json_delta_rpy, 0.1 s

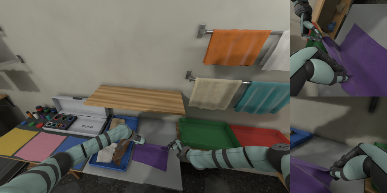R 459 -88 102, 8 62 -78, 99 0 11, 0, tips 15 37 105, 18 44 106, 4 35 104. L 458 97 92, 29 -1 -96, 4 100 0, 0, tips 14 -35 105, 18 -43 106, 3 -37 105. Base. Head 9 36. Camera 86 13 768, 80 12 -59, 15 -99 0

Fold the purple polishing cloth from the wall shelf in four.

{"right": {"position": {"x": -8.4, "y": 1.7, "z": -3.4}, "rotation": {"roll": -0.6, "pitch": -1.9, "yaw": -0.5}}, "left": {"position": {"x": -6.2, "y": 1.6, "z": -4.3}, "rotation": {"roll": 0.2, "pitch": 1.7, "yaw": -0.4}}}
